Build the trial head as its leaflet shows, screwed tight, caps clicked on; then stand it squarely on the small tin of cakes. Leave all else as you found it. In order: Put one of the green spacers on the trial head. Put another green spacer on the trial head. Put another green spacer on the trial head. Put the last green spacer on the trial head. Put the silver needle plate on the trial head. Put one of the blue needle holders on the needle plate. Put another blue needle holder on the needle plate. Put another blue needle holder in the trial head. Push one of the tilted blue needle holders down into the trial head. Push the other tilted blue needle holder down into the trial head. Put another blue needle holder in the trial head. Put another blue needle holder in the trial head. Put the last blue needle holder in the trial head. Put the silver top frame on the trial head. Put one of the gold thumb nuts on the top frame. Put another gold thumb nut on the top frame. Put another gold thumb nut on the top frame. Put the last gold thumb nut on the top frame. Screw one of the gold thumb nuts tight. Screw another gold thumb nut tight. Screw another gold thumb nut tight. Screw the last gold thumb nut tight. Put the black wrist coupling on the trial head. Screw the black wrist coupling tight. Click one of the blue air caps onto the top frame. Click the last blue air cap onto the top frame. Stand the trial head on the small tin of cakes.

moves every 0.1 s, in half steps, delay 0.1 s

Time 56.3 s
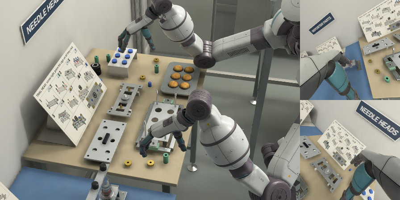C539 R480772676501600500400501493119t521487652i530630654m506630655e564807714 L509781524500600501600500507119t521514652i530370654m506370654e604812497

hold
R500494500 L500494500
R500482500e500484500 L500482500e503480495
R500466500e503466499 L500466500e508462491
R503450499501500503500e504454500 L501452498499500502500e511448490
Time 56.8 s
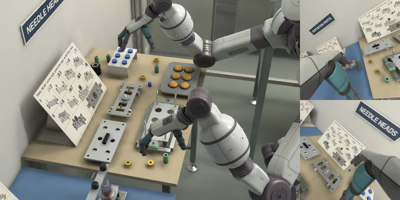C539 R479769676501600500400501493119t521487652i530630654m506630655e563805714 L509778524500600501600500507119t521514652i530370654m506370654e604810497

R503444499e503448499 L503446499e507444493
R502442501e503444499 L502442501501500503500e503442495
R500450500e506448499 L500448500e507446497
R500452500e507450500 L500452500e508448498
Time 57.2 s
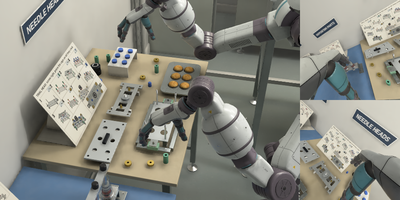C539 R480756676499600500400499493119t521487652i530630654m506630655e564793714 L509766524498600500600502507119t521514652i530370654m506370654e605798495

R500456500499500502500e512452500 L500458500e510450499
R500456500e513452501 L500458500e513448499
R502458501e514452500 L502458501e514448500
R503454499e514448500 L502454501e514446500
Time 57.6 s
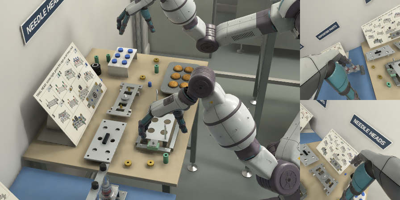C539 R480746676499600500400499493119t521487652i530630654m506630655e566783714 L509756524498600500600502507119t521514652i530370654m506370654e607787495

R501456498e517448499 L500456500e515448503
R500460500e520448499 L501460498e518448502
R500464500e523450498 L500464500e519450503
R500472500e525454497 L500472500e522452502
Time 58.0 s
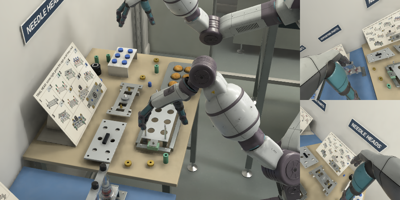C539 R480738676499600500400499493119t521487652i530630654m506630655e569771714 L509747524498600501600502507119t521514652i530370654m506370654e610775495

R497486501501500498500e530460498 L498484499e527458506
R496506500e525476497 L498502499499500497500e523474505
R496516500499500497500 L497514501
hold
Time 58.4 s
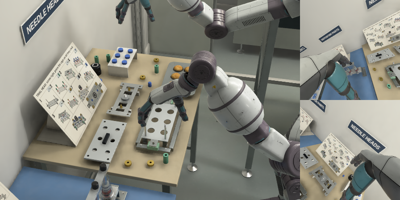C539 R480735676500600500400500493119t521487652i530630654m506630655e575762713 L509744524500600500600500507119t521514652i530370654m506370654e614765496

L497498501500500500500
R500484500501500503500
hold
B500501500
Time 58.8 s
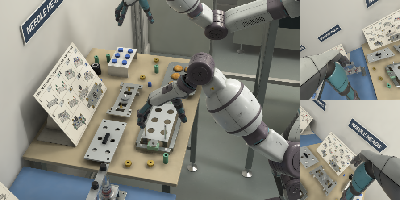C539 R479736676501600500400501493119t521487652i530630654m506630655e575763713 L508745524500600500600500507119t521514652i530370654m506370654e615766496

B501503499
B502507498
B502512497
B503516496
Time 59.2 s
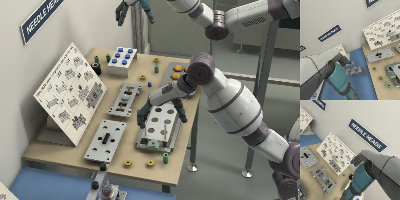C539 R479736675501600500400501493119t521487652i530630654m506630655e575763712 L508745523500600500600500507119t521514652i530370654m506370654e614766495

B504520496
B505523495
L499500497 B505526494
B506529493
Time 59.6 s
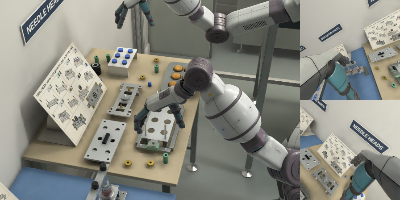C539 R479736669501600500400501495119t521487652i530630654m506630655e575763705 L505745516500600500600500505119t521514652i530370654m506370654e611766488

B507532492
B507534491
B507536491
B508537491
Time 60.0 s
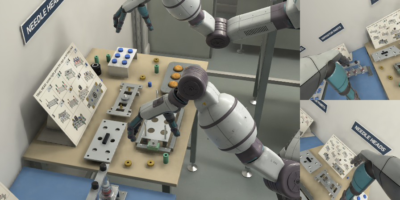C539 R478736661501600500400501497119t521487652i530630654m506630655e575763694 L501745507500600500600500503119t521514652i530370654m506370654e606766476

B508537491
B508538491
B508538491
B508537491
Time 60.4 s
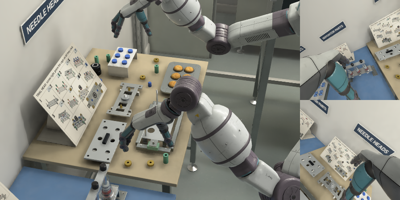C539 R476736648501600500400501500119t521487652i530630654m506630655e575763680 L495745494500600500600500500119t521514652i530370654m506370654e600766461

B508536492
B507535492
B507533492
B506530492
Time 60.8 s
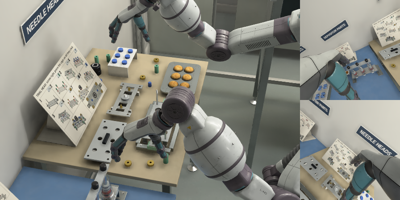C539 R475736637501600500400501503119t521487652i530630654m506630655e574763667 L489745483500600500600500498119t521514652i530370654m506370654e593766448

B506527493
B505525494
B504521495
B504517496
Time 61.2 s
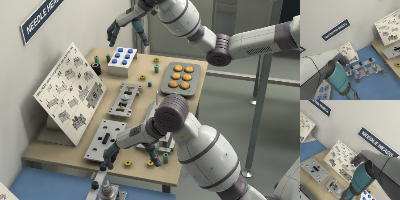C539 R473736630501600500400501505119t521487652i530630654m506630655e573763657 L485745475500600500600500496119t521514652i530370654m506370654e587766437

B503514497
B502510498
B501506499
hold
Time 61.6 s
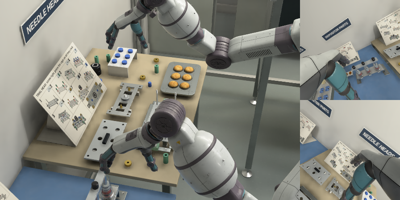C539 R473736626501600500400501505119t521487652i530630654m506630655e572763651 L483745471500600501600500495119t521514652i530370654m506370654e585766432

hold
hold
hold
hold
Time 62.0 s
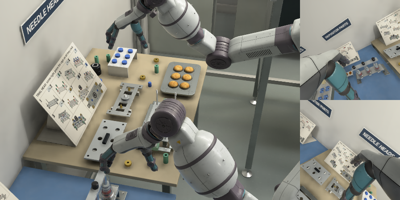C539 R473736626501600500400501505119t521487652i530630654m506630655e572763651 L483745472500600500600500495119t521514652i530370654m506370654e585766431

hold
hold
Ri501500500
Ri502500500m501500500
Ri503500500m503500500
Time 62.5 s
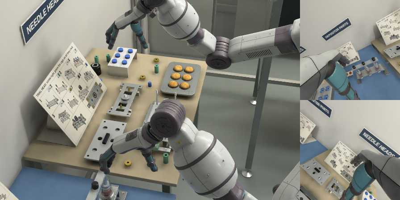C539 R473736626501600500400501505119t521486652i530630654m506630655e572763651 L483745471500600500600500495119t521514652i530370654m506370654e585766431

hold
Rm502500500
hold
hold
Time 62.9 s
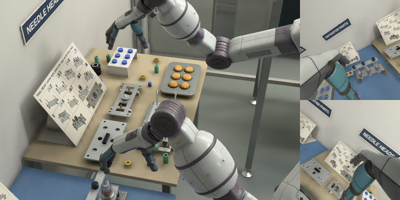C539 R473736626501600500400501505119t521486652i533629654m509630655e572763651 L483745471500600500600500495119t521514652i530370654m506370654e585766431

hold
Re502494511
R500498500e508482539
Re513468561
R500498500e516460567
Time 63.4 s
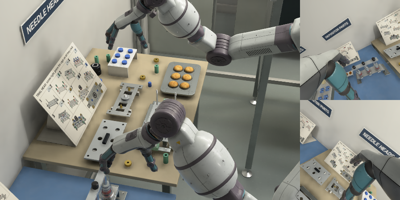C539 R473735626501600500400501506119t521486652i533629654m509630655e573761655 L483745471500600500600500495119t521514652i530370654m506370654e585766431

Re517456566
R498498499e519454562
R499500497e519452560
R499498497499498502500e518450557
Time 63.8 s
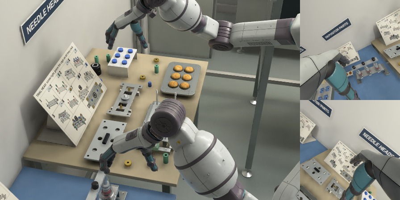C539 R473736626501600501400501506119t521486652i533629654m509630655e576751668 L483745472500600500600500495119t521514652i530370654m506370654e585766431

Re517448554
R501498498e518446550
Re518442545
R499498497e517446540
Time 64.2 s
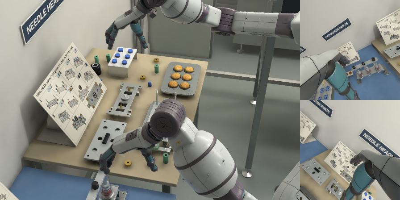C539 R473736626501600501400501505119t521486652i533629654m509630655e580740680 L483745471500600500600500495119t521514652i530370654m506370654e585766431

Re511466524
R500502500
hold
hold
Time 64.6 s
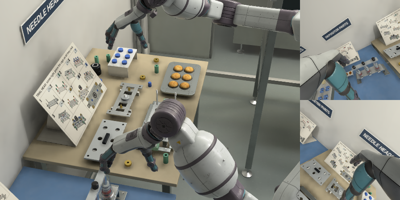C539 R473736626501600501400501505119t521486652i533629654m509630655e582732685 L483745471500600500600500495119t521514652i530370654m506370654e585766431

hold
R508514484t500501500i501496501m500498500
R517534466500496500500t500505501i501492501m500495500
R526554448500494500500t500508501i500490501m500492500
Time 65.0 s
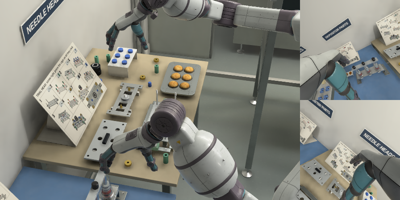C539 R474738624501600500400500505119t521487652i534627654m509629654e582733685 L483745472500600500600500495119t521514652i530370654m506370654e585766431

R532562435500494500500t500510501i500490500m500490500
R537568428500492500500t500510501i500490500m500489500
R538572427500492500500t500510500i500490500m500489500
R538572430500492500500t500511500i500490500m500489500e508538491
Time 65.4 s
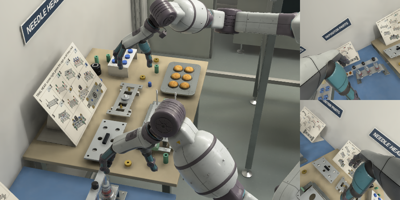C539 R481752610500600500400500499095t522499654i534613655m509616654e584741684 L483745471500600500600500495119t521514652i530370654m506370654e585766431

R537572428498492499500t500511500i500489500m500489500e507538490
R538572427498492499500t500510500i500489500m500489500e505540484
R538574427498492499500t500510500i500489500m500489500
R538570427500492500500t500509500i500490500m500489500
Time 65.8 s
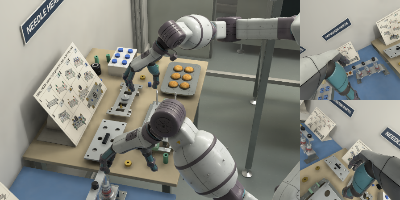C539 R490768594500600500400500494068t522512653i534599655m509602654e585750681 L483745472500600500600500495119t521514652i530370654m506370654e585766431

R538572427500492500500t500510500i500495500m500489500
R538574427500492500500t500509500i500495500m500495500
R538572427500492500500t500498500i500499500m500499500
R538572427499494502500t500504499i500494499m500496499e502540471
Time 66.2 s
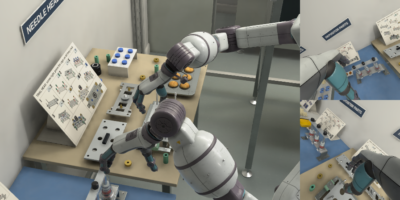C539 R498783578500600500401500488047t522524654i534591655m509591655e586760675 L483745471500600500600500495119t521514652i530370654m506370654e585766431

R538572427499494502500t500501500i500499500m500498500
R536568430498492499500t500505500m500498500
R534564436498492499500t500508499i500497499m500497499
R527552451500494500500t500501500i500501500m501500500
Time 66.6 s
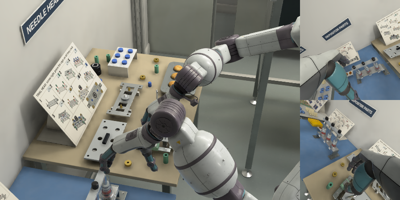C539 R505797564500600500401500483044t522525653i534589655m509589654e586769668 L483745471500600500600500495119t521514652i530370654m506370654e584766431

R518538464t500499500i500501500m500501500
R510518480t500498501
hold
hold
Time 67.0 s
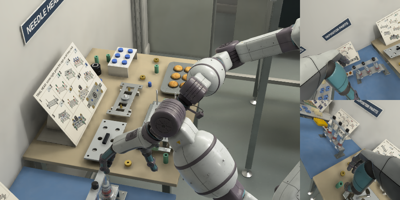C539 R510805556500600500402500480042t522527653i534589655m509589654e587774663 L483745471500600500600500495119t521514652i530370654m506370654e584766431

hold
hold
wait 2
R500516500
R503536499
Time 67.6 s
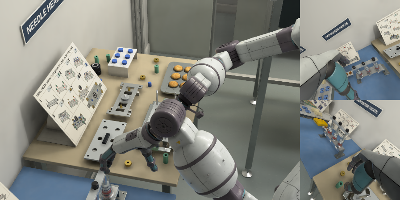C539 R510805556500600500402500480042t522527654i534589655m509590654e587774663 L483745471500600500600500495119t521514652i530370654m506370654e585766431

R506554499e515516503
R507560497
R505562496
R505558496t500504499i500498500m500499500
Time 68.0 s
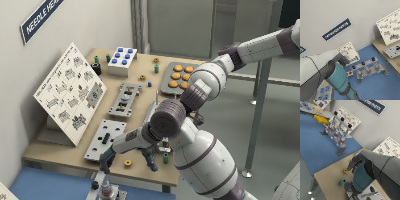C539 R511815556500600500402500480042t522527654i534589655m509590654e590777663 L483745471500600500600500495119t521514652i530370654m506370654e584766431

R506544499t500507499i500495500m500496500
R504530500t500510499i500492500m500492500
R502516501t500511500i500490500m500490500
R500508500t500509500i500489500m500489500
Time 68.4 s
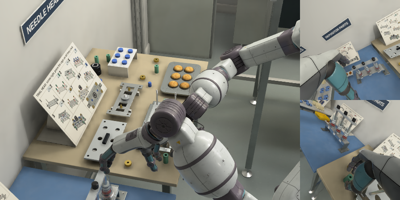C539 R512825556500600500402500480031t522533653i534584655m509586654e593781662 L483745471500600500600500495119t521514652i530370654m506370654e584766431

Rt500508500i500495500m500489500
Rt500502500i500495500m500496500
Rt500499500i500499500m500501500
Rt500503498i500497499m500500498
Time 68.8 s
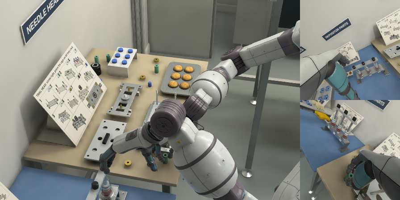C539 R512826556500600500402500480014t522541653i534575655m509575655e594782662 L483745471500600500600500495119t521514652i530370654m506370654e585766431

Rt500507497i499497498m500497498
Rt500506498
R500496500t500506499i499497499
R499480502
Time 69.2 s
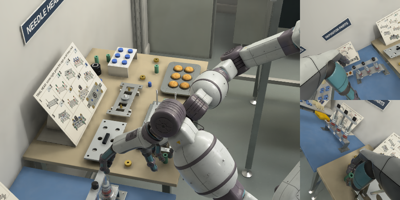C539 R512826556500600500402500480012t522542652i533573654m509576654e594782662 L483745471500600500600500495119t521514652i530370654m506370654e585766431

R496462507e489480510
R485448524500498500500e486468522
R471440541500496500500
R463436550500494500500
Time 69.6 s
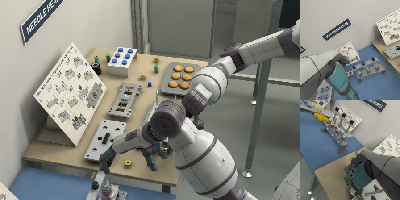C539 R510819558500600500402500480012t522542653i533573654m509576654e592778664 L483745471500600500600500495119t521514652i530370654m506370654e585766431

R459430557500494500500
R459430557500494500500
R459432557500496500500
R460432555500496500500e489450531
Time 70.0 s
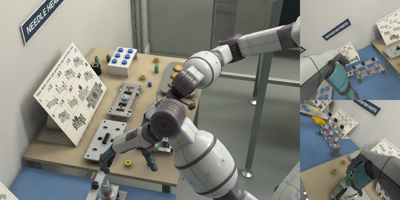C539 R502804569499600500403499476012t521542653i533573654m509576654e590769672 L483745472500600500600500495119t521514652i530370654m506370654e584766431

R460432555500496500500m500497499
R463442550498496499500
R470460543499496497500t501506498m500496499
R481490526t501508498i500496499
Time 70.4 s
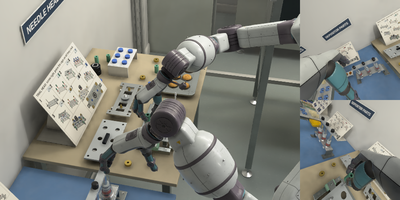C539 R493790581500600499404499473012t521542653i533573654m509576654e588759678 L483745471500600500600500495119t521514652i530370654m506370654e585766431

R493516510t501509497m500495498
R499520502i499495499
R500506500501500503500t501505499i499497500m500497499
Ri499497499
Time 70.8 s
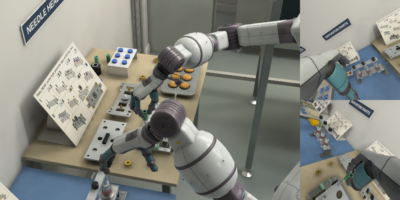C539 R491791584501600500404501472011t522543652i534573654m509575654e588759679 L483745471500600500600500495119t521514652i530370654m506370654e585766431

hold
R500502500
hold
hold
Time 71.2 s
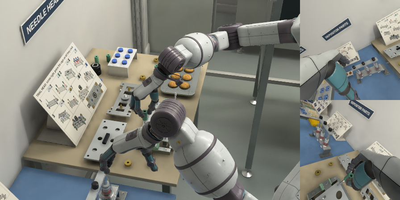C539 R491791584500600500404499472012t522542653i533573654m509575654e589759679 L483745471500600500600500495119t521514652i530370654m506370654e585766431

hold
R501502498
R499506497
R498510499
R498512499
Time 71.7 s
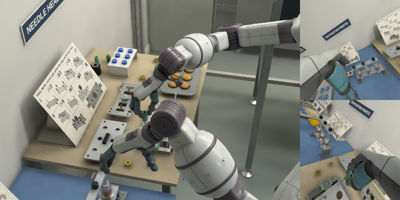C539 R491792584500600500404500472012t522542653i533573654m509575654e589759679 L483745471500600500600500495119t521514652i530370654m506370654e585766431

R500512500
R500510500
R500510500
R500510500
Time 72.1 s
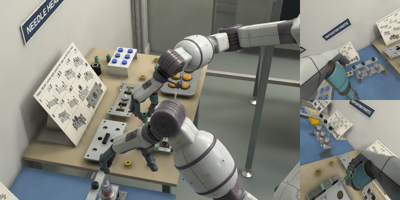C539 R491794584500600500404500472012t522542653i533573654m509575654e589760678 L483745471500600500600500495119t521514652i530370654m506370654e585766431

R500508500
hold
hold
hold
